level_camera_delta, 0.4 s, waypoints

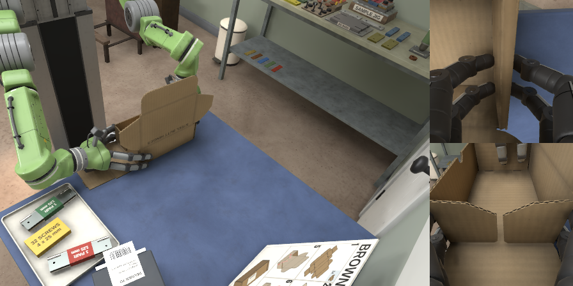R -139 673 616, 68 29 67, 70 0 -71, 126, tips 18 -74 146, 18 75 146, -18 70 147, -18 -72 147. L 9 667 727, 7 99 -8, 74 0 67, 13, tips 18 14 144, 18 -15 144, -18 -14 144, -18 14 144. Base. Camera 700, 11 71 70, 99 -16 0

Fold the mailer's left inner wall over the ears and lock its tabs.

R500500500500500500500t501496498i500503497m500506499r500495498 L503500502500500500487t500490497i500511497m500513496r500485496 B500500500
